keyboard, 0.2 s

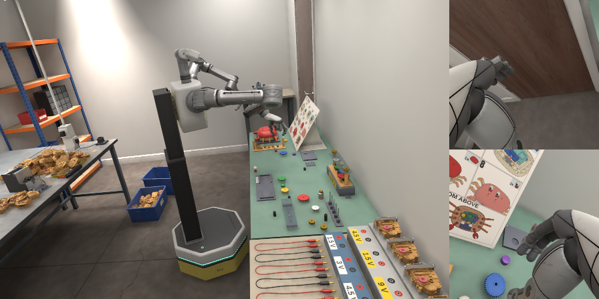R 252 662 1736, 5 100 -3, 92 -6 -39, 48, tips 13 18 134, 26 83 136, 7 83 135, -11 43 71. L 89 634 2336, 0 100 0, -90 0 -44, 104, tips 6 38 115, 25 -142 112, 7 -143 113, -11 -143 109. Base. Camera 807, -6 38 92, 99 15 0

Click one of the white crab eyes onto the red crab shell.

R> a12 f39 w29 q1
